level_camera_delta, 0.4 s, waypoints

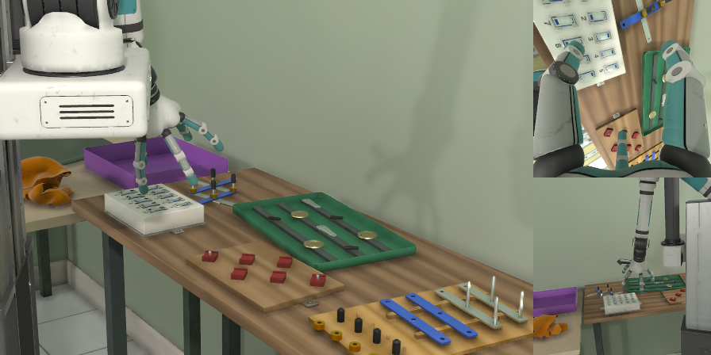R -176 485 1716, 34 89 29, 83 -14 -54, 158, tips 0 -89 147, 86 -28 147, 53 72 146, -53 73 146, -85 -28 147. Camera 634, 0 29 96, 100 -1 0

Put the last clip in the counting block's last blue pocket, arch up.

R526485490515499505500t500499500i500500500m500500500r500500500l500500500
